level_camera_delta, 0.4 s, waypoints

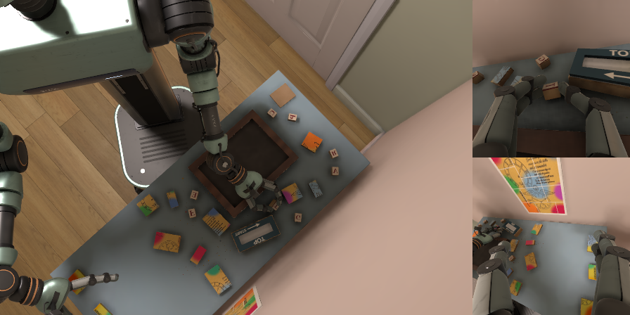R -340 1078 -185, 75 61 -26, -47 22 -85, 126, tips 0 -75 146, 12 74 147, -12 74 147. L 117 1329 73, 70 50 -51, -68 27 -68, 19, tips 0 19 145, 12 -15 146, -12 -19 146. Base. Camera 1361, 0 99 17, 100 0 0

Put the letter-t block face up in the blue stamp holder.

R500500500500500500500 L500500501500500500498t500499500i500500500m500501500 B500500500
